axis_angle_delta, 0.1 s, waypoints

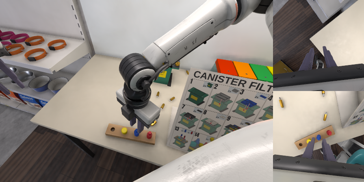R 317 -105 98, 1 0 -100, -93 -38 -1, 28. L 587 273 198, 0 0 -100, 36 -93 0, 34. Base. Head -23 49. Camera 142 -30 511, 61 -26 -75, -39 -92 0

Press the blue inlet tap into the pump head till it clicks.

right position: -0.3 0.2 -0.1; rotation: 0.66 0.63 0.40 0.3
left position: 0.0 0.0 0.0; rotation: 0.94 0.26 0.23 0.3
base: 0.0 0.0 0.0
head: 0.3 0.0
